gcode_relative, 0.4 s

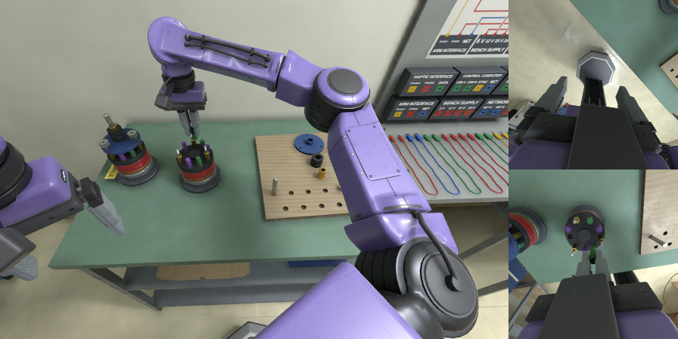R 596 -176 219, -2 0 -100, -54 -84 1, 13. L 349 85 306, 0 0 -100, 0 -100 0, 94. Base. Head -34 49. Camera 115 -44 592, 55 -37 -75, -57 -83 0

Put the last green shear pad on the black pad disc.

T1 G91 G1 X29.3 Y29.8 Z-40.4 A-0.2 B-0.1 C-0.4 S6.8
